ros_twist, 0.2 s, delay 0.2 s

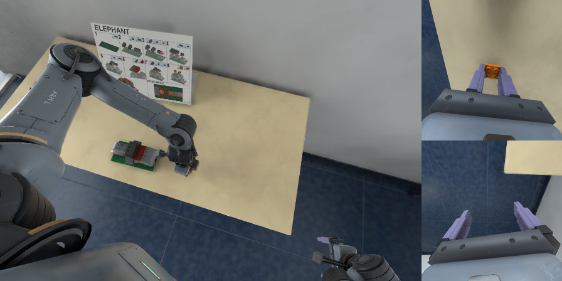R 330 -330 111, 0 0 -100, 84 54 0, 94. L 302 218 53, 0 0 -100, 96 26 0, 31. Base. Camera 205 33 837, 29 22 -93, 60 -80 0

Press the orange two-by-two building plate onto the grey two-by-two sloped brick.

right_twist: {linear: {x: 0.000, y: 0.000, z: 0.000}, angular: {x: 0.00, y: 0.00, z: 0.00}}
right_gripper: {position: 0.094}
left_twist: {linear: {x: -0.087, y: 0.215, z: 0.108}, angular: {x: -0.03, y: 0.03, z: 0.11}}
left_gripper: {position: 0.000}
cmd_vel: {linear: {x: 0.000, y: 0.000}, angular: {z: 0.00}}
